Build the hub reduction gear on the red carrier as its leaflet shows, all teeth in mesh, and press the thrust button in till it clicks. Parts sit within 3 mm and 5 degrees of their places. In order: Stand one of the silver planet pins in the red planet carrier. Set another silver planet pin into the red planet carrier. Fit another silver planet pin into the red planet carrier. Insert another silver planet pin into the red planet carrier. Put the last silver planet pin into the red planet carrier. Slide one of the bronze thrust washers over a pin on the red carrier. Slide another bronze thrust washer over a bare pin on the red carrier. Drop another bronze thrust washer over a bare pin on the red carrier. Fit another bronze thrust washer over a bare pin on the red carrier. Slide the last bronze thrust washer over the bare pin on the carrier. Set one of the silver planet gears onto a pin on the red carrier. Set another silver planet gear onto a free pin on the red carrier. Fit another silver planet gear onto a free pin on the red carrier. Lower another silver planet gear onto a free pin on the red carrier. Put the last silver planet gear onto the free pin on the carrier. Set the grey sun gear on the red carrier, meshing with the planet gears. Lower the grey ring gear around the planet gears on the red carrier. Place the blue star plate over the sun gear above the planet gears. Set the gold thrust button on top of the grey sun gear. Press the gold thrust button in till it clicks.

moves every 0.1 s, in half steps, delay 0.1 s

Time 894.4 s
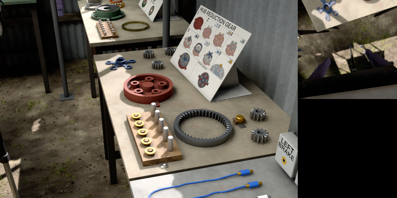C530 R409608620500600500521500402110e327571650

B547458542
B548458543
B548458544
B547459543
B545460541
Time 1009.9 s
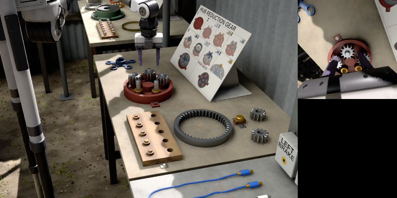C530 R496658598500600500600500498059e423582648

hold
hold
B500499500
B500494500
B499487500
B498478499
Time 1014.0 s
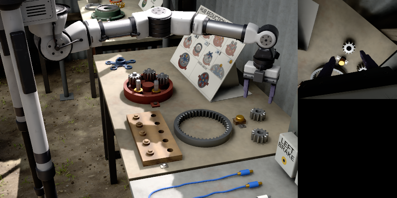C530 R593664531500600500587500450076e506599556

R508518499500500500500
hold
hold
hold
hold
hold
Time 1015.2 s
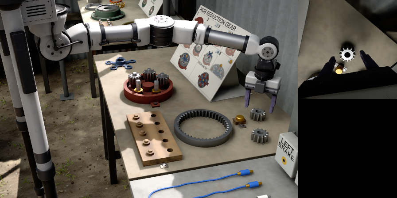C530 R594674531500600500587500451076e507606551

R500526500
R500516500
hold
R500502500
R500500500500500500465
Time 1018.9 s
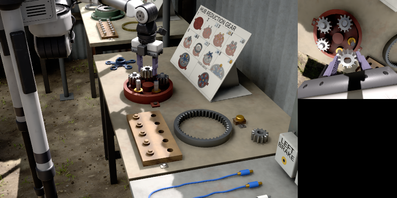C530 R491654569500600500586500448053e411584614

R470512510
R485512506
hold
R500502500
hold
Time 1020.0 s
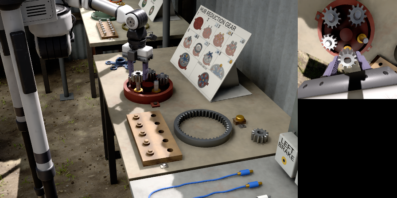C530 R485661571500600500585500447053e407587614

R500530500
R499526498
R500524500
R500518500
R500512500
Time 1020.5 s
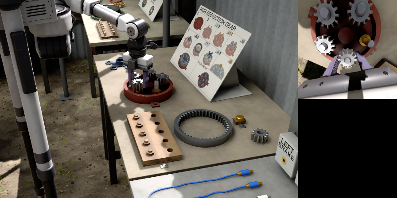C530 R486669571500600500585500448053e409591615

hold
hold
R500502500500500500510
R500502500500500500506
hold
hold
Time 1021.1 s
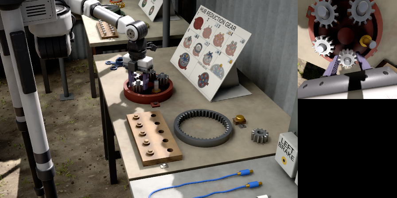C530 R486671571500600500585500448063e409592615

R500498500
R498482501
R500464500
R503450497
R513450490
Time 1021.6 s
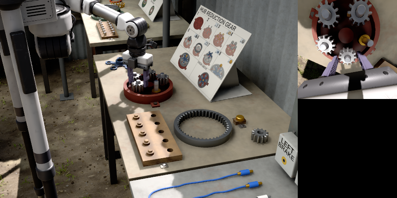C530 R486666571501600500585500448059e408590615

R538460472500496500500
R567474452501492502503
R586488436501492502500
R593496431500492500505
R594500428499492498500
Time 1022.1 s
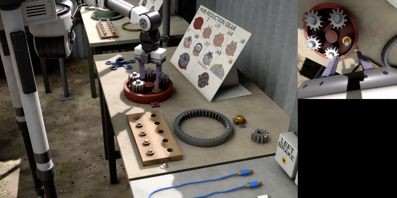C530 R500659561499600501587501451059e425585614

R594500428499492498500
R596500428500492500500
R597500429500492500503
R597498429499490498500
R595498430499490498500
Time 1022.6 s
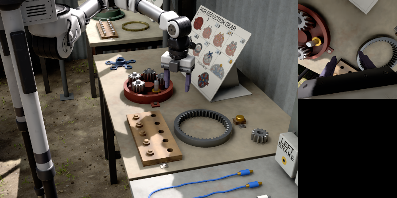C530 R524659543499600501591501458067e458586606

R595500430499492498500
R597500429499492498503
R597500429499492498500
R597498429499492498500
R595500430499492498500
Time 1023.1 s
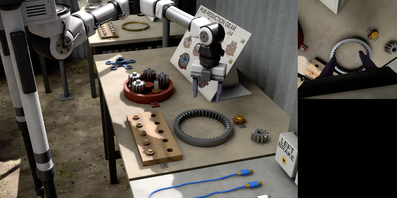C530 R549659525499600500594501465070e483589589

R595500430499490498504
R598500431499490498500
R598498431501492497500
R596504432501492497500
R590512434499492498500
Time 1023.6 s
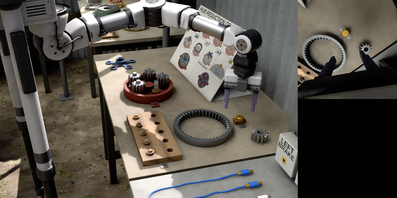C530 R573659507499600500596501473074e501593565

R573526450499494498500
R551538465499496498503
R530536484
R515528494
R505514502
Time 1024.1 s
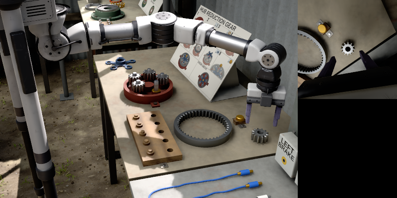C530 R587666497499600499597500477074e509600542

R501506502502500499503
hold
hold
hold
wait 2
R501514504
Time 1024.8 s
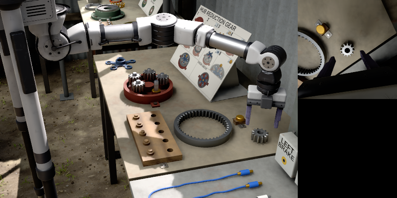C530 R587667497500600500597500477077e509601541

R503528507500498500500
R504544509
R503546507497498499500
R501544504
R501536502500498500500
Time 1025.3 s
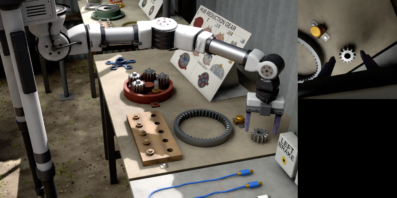C530 R588676499500600499598500478077e509605542

R502524499
R500516500
hold
hold
hold
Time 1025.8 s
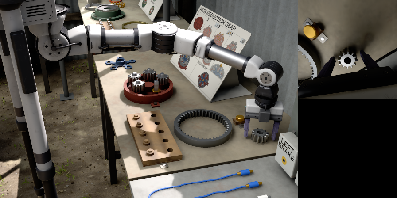C530 R588681499500600500598500479077e509608541

R500500500500500500464
hold
hold
hold
hold
hold
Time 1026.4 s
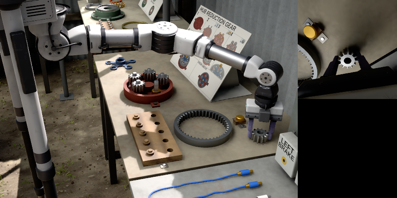C530 R588681499500600500598500479053e509608541

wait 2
R500490500
R500472500
R500438500
R499406498
R491392506
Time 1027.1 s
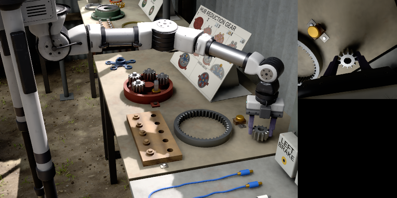C530 R588675499500600500598500479053e509605542

R477398518500502500500
R455424539500506500500
R430452558500508500500
R415478572501510502500
R409492579499510503500
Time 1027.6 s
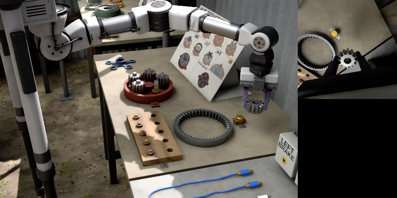C530 R580654505501600500597499476053e505592556

R408498577499510503500
R408500577501510502500
R408500577501510502500
R409500579498510501500
R407500580498510501500
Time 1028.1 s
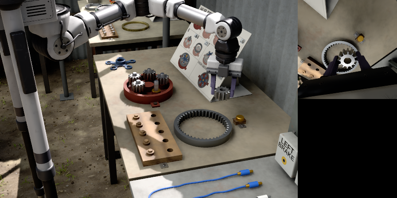C530 R557653525500600500595500467053e488587583

R406500578501510502500
R408500577501510502500
R410500576501512502500
R408500577498512501500
R408500577498510501500
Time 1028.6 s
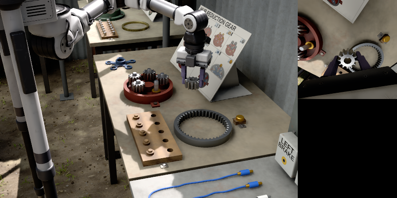C530 R533653544500600500591500459053e465585602

R410500576500508500500
R410500576501508502500
R418504571501510502500
R429508560499508503500
R450512543500506500500
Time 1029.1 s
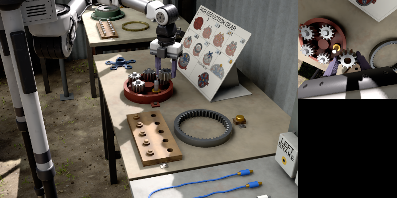C530 R509654565500600500587500451053e431586614

R469514525500504500500
R487512511
R495506504
hold
hold
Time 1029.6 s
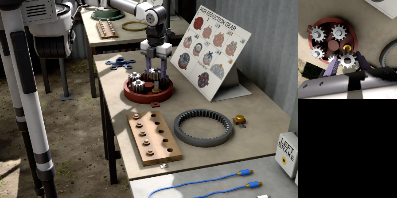C530 R503657570500600500586500448053e426587615

hold
R503510501
R503522503
R501534502
R500538500
R499536498
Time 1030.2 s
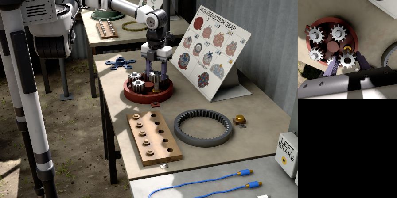C530 R503661570500600500586500449053e426589615

R500532500
R500528500
R500526500
R500518500
R500512500
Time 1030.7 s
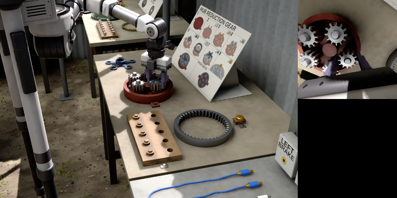C530 R503670570500600500586500449053e427594616

hold
hold
R500504500500500500510
R500504500500500500506
hold
hold
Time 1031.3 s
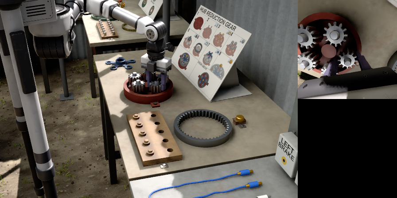C530 R503671570500600500586500449053e427594616

hold
R500500500
R500496500
R500482500
R500466500
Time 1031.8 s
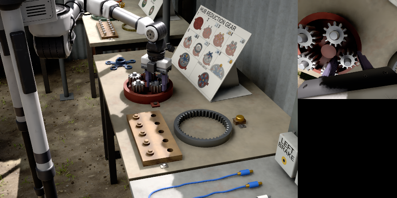C530 R503671570500600500586500449059e428594616

R500448500
R498442501
R500452500
R500468500
hold
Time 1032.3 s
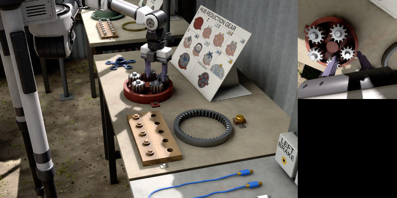C530 R503660570500600500586500449059e426588615

R500496500
hold
hold
R500500500 B501502500
B502506500
B505513500
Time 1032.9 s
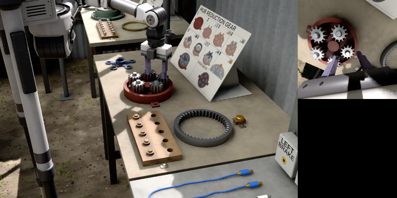C530 R503658570500600500586500449059e426587615

B508519500
B511526500
B513531500
B514536500
B516539500
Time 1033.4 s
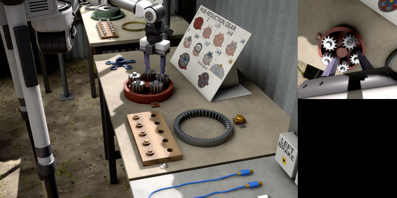C530 R502658583500600500586500449059e424587626

B517542500
B518544499
B518544499
B517543500
B516541500
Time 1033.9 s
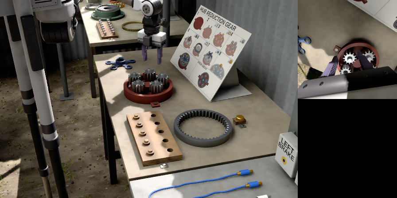C530 R499658606500600500586500448059e422587649

B515538500
B514534500
B512529500
B510523500
B507516500
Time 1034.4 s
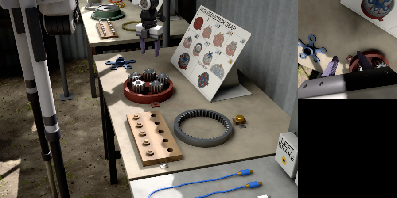C530 R496658626500600500586500448059e419587669

B504510500
hold
hold
hold
hold
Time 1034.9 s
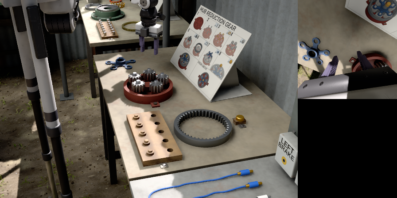C530 R496658629500600500586500448059e419587674

hold
R508492514
R517486532500498500503
R533486562500496500500
R546492589500496500500
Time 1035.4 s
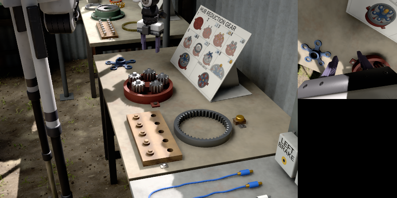C530 R498656633500600500586500449059e419587674

R554496603500496500500
R555498607502494499500
R555500607502494499500
R555500607502496499503
R555500607502496499500
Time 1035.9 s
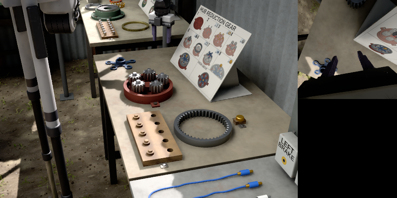C530 R512655659500600499588500453065e422589674

R558500604502496499500
R562500602502494499500
R569500598502494499503
R580500582502494499500
R589500562502494499500
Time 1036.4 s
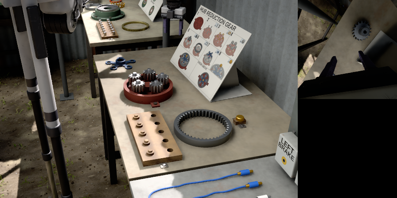C530 R527655685500600499590500457068e436593672

R586500526502494499500
R574502497502496499500
R559506481502496499500
R544512481502498499503
R525516486
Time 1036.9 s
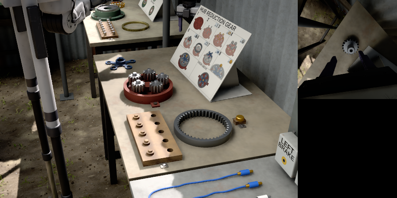C530 R546657688500600499592500461068e460596662

R510516494
R504510499
hold
hold
hold
hold
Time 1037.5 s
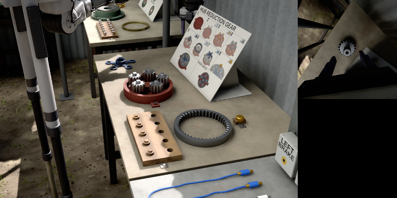C530 R548659687500600500592500461071e461598661

hold
R497514499
R497530499
R498544501
R500548500
R500546500502500499500
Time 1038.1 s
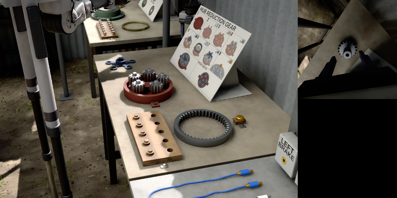C530 R547665687500600500592500461071e461600662

R500538500
R500524500
R500516500
R500508500
hold
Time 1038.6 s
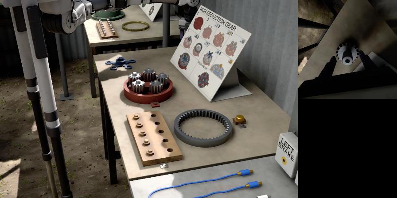C530 R547673687500600501592500461071e461604662

hold
R500498500500500500460
R500498500500500500460
R500500500500500500460
R500500500500500500460
R500500500500500500464
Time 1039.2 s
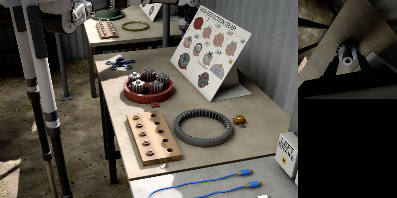C530 R547673687500600501592500461047e461604662

hold
hold
R500500500
R500496500
R500482500
R500458500
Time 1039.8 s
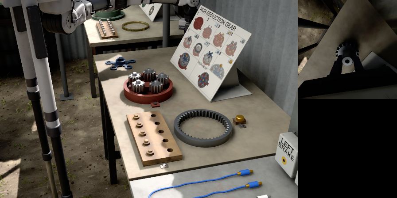C530 R547673687500600501592500461030e461604662

R500416500
R496388500
R481380505
R458398512500498500500
R425432523
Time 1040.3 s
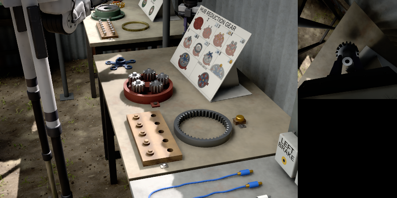C530 R545652688500600501592500461030e459595663

R398464525500498500500
R382486517500496500500
R383492497
R395494462498498501500
R410494430498498501500
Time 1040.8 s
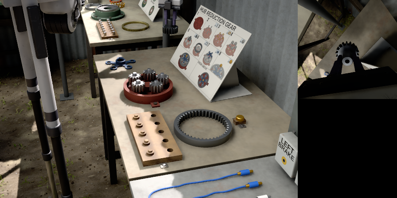C530 R519646691500600501593500463030e434588672

R434494404498496501500
R455494391
R473494382499498498500
R480496379499498498500
R482494378
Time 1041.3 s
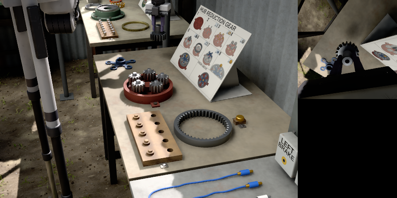C530 R506646665500600501594500466030e417584673

R482494378498498501500
R484494377
R484494377498498501500
R484494377
R483494380499496498500
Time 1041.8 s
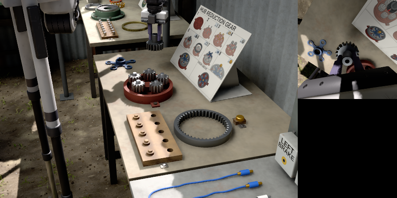C530 R502646635500600500594500467030e419581672

R485494379
R483494380
R482494378498498501500
R483494380
R484494388e581504477
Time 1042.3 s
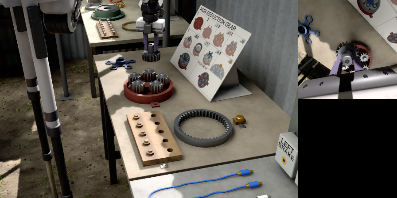C530 R497646602500600500595500470030e437575667

R486496400500498500500e584522478
R489502418
R491506439
R492508464
R497506482
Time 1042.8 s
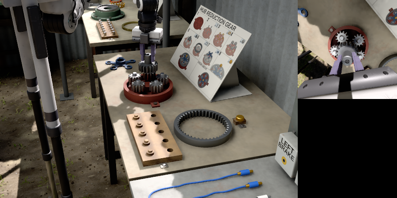C530 R495648584500600501596500471030e452578663

R500502494
hold
hold
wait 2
R501506502
R501518502502498499500
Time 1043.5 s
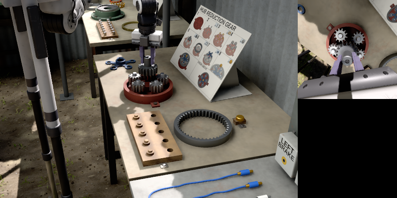C530 R495650583500600500596500471030e454578662

R500526500
R500526500
R498524501
R498522501
R500518500
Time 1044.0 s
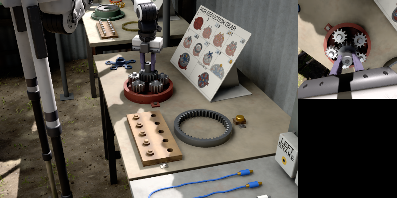C530 R495657583500600501596500471030e456581661

R500516500
R500512500
R498512501
R498508501
R500504500
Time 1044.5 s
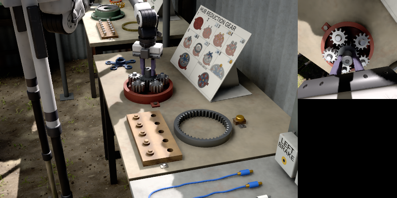C530 R495663583500600501596500471030e457584661

R500502500
hold
hold
R500494500
hold
hold
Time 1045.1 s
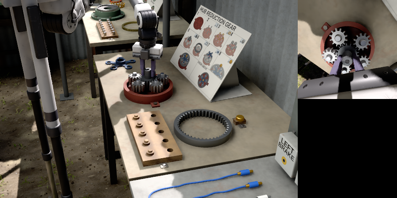C530 R495663583500600501596500471030e458584661

hold
R500500500500500500518
hold
hold
hold
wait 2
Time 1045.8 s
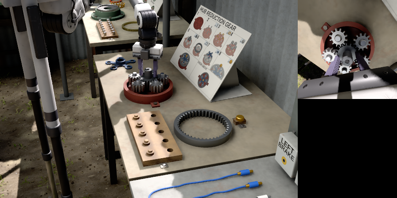C530 R495663583500600501596500471048e458584661

R500496500
R499482498
R500468496499502498500
R505458490499504498500
R517458472500510500500
R537470440500516500500
